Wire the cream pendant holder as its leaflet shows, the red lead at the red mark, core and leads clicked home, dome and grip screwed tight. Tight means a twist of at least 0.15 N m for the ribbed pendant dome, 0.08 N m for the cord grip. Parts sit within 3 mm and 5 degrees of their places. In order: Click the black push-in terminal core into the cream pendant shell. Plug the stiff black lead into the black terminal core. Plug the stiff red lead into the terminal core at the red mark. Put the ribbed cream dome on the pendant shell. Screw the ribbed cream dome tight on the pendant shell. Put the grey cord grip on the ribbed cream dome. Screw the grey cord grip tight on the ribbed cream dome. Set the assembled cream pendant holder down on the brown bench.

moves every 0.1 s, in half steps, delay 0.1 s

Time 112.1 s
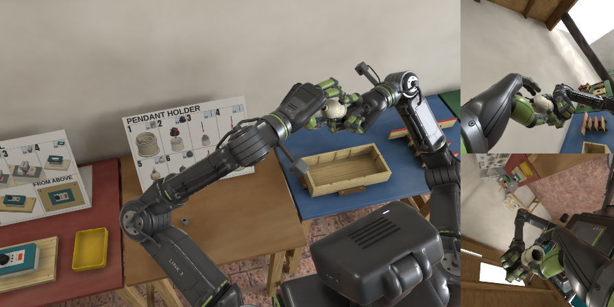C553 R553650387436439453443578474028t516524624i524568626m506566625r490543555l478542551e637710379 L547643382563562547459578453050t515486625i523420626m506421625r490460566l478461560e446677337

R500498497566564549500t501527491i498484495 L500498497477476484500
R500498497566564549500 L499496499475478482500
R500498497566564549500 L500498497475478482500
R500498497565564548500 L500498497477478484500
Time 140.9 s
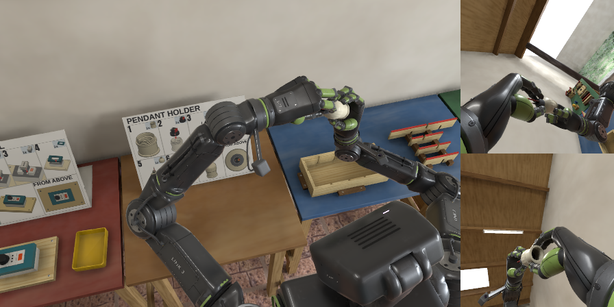C553 R553649387436439453535423554027t514525624i524568625m505566625r490543555l478542551e638722375 L542638378563561548429571502014t516470625i524442626m506440625r490457556l478458551e448680340

R498500496432436449500 L499500499525522518500i499507498
R498500496438440452500 L497498497516514512500
R498500493442444456500 L498498496
R498500496457462467500
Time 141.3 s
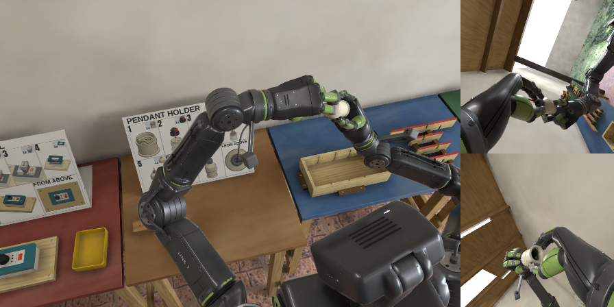C553 R553649387437438453471463588027t514525624i524568626m505566625r490543555l478542551e654715368 L543638378563561548423559525014t515470625i524442626m506440625r490457556l478458551e453681344

R498500496480484484500
R497500497 Lt500487497
Rt504523493i498484495m501492497 Lt500486496i498507498
Rt504520495i498486496m501494498
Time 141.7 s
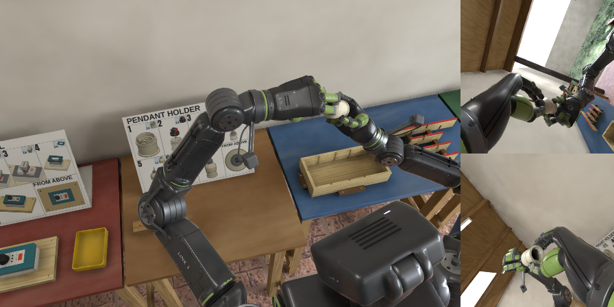C553 R553649387436438454457479588027t514525624i524568626m505566625r490543555l478542551e660709365 L543638378563561548423559524014t515470625i524442626m506440625r490457556l478458551e453681344

Rt504518495 Lt500493498i499504499m500503499
Lt500501500i501500500m500501500
Rt503519495 Lt500503500i500498500m500498500
Lt500504500i500496500m500495500
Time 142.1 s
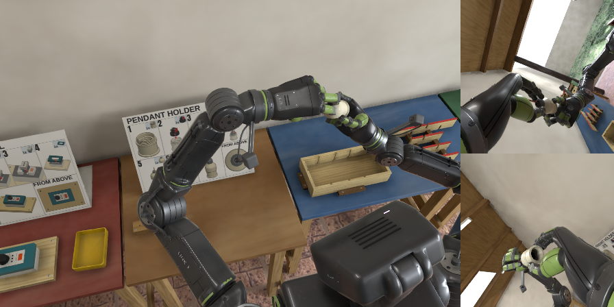C553 R553649387436439454457479588028t515524624i524568626m506566625r490543555l478542551e660709365 L543638378563561548423559524016t515472625i525441626m506440625r490457556l478458551e453681344

Lt500508499i500487499m500489499r500502502l500501502
Lt500505499i500489499m500490499r500501504
Lt500502499i499493499m500495500r500503505l501502505
Lt500499500i499499500r500501506l500501504
